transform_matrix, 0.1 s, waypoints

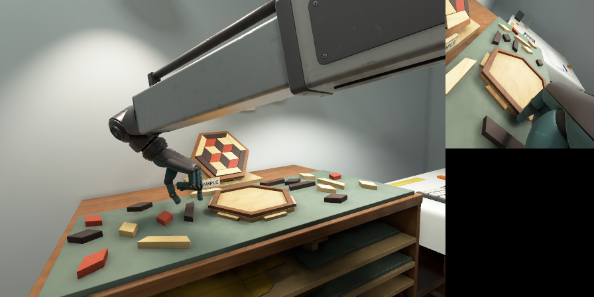R 743 82 885, -3 -5 -100, -48 -87 5, 22, tips 15 19 122, 15 76 123, 6 36 87, -9 31 78, -18 32 71. Base. Camera 223 323 1077, 82 -56 -13, -57 -82 -6
matrix: 0.874 -0.484 -0.031 0.743 -0.485 -0.873 -0.046 0.082 -0.005 0.055 -0.998 0.885; gripper: 0.022; thumb: 0.015 0.019 0.122; index: 0.015 0.076 0.123; middle: 0.006 0.036 0.087; ring: -0.009 0.031 0.078; little: -0.018 0.032 0.071
base: 0.000 0.000 0.000

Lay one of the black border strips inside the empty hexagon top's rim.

matrix: 0.874 -0.484 -0.031 0.741 -0.485 -0.873 -0.046 0.082 -0.005 0.055 -0.998 0.877; thumb: 0.014 0.019 0.122; index: 0.015 0.076 0.122; middle: 0.006 0.037 0.087; ring: -0.009 0.032 0.078
base: 0.001 0.000 0.000
